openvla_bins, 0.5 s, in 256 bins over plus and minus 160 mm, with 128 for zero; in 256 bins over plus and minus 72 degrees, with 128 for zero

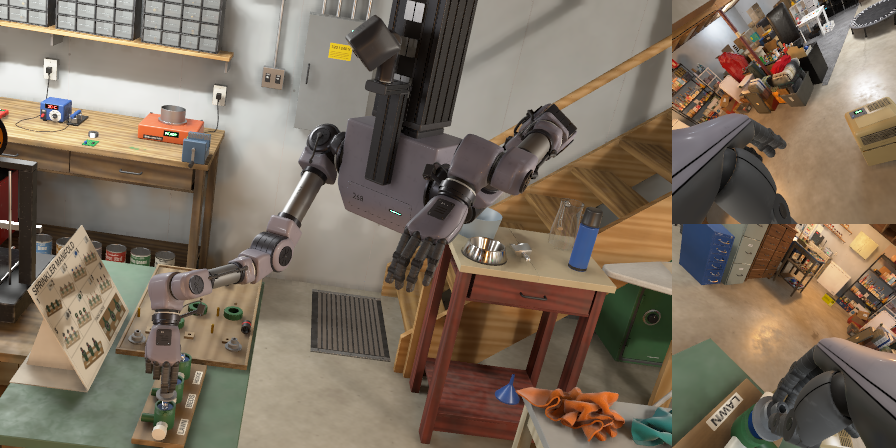R -388 372 1725, -16 92 36, 20 39 -90, 10, tips 15 35 124, 22 59 125, 5 60 125, -12 42 56, -28 40 51. L 136 81 1290, -16 92 36, 62 -19 76, 96, tips 15 12 123, 26 -105 124, 5 -106 125, -16 -106 122, -40 -102 103. Base. Camera 1148, 16 -92 -36

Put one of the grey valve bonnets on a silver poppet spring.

128 129 128 126 128 127 0 128 128 128 128 128 128 128 128 128 128 128 128 128 128 128 128 128 128 128 128 128 255 128 128 128 128 128 128 128 128 128 128 128 128 128 128 128 128 128 128
